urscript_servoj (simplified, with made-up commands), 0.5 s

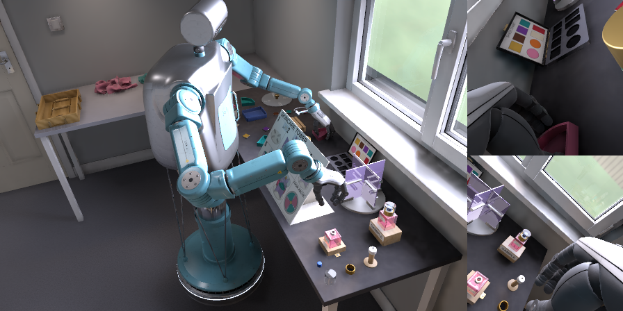R joints 47 62 -27 95 75 -73 -7, 519 -389 1062, 0 0 -100, 91 42 0, 21, tips 15 29 125, 21 65 126, 4 65 125. L joints 21 46 -28 70 65 -37 -33, 492 410 770, 4 9 -99, -90 44 0, 40, tips 15 -19 124, 21 -74 126, 4 -75 126. Torso joints 370. Base. Camera 494 -1240 1844, -23 78 -58, 97 22 -8
right: servoj([0.8183, 1.0892, -0.4716, 1.6572, 1.3108, -1.2671, -0.1297])
right: rq_move(199)
right: set_thumb([0.015, 0.029, 0.125])
right: set_index([0.021, 0.065, 0.126])
right: set_middle([0.004, 0.065, 0.125])
left: servoj([0.3651, 0.8011, -0.4894, 1.2277, 1.1384, -0.6483, -0.5716])
left: rq_move(148)
left: set_thumb([0.015, -0.019, 0.124])
left: set_index([0.021, -0.074, 0.126])
left: set_middle([0.004, -0.075, 0.126])
set_torso([0.370])
set_base([0.000, 0.000, 0.0000])

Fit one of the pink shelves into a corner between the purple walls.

right: rq_move(198)
right: set_thumb([0.016, 0.029, 0.125])
left: servoj([0.2964, 0.8347, -0.4629, 1.2923, 1.2435, -0.6735, -0.5748])
left: rq_move(147)
left: set_middle([0.003, -0.075, 0.126])
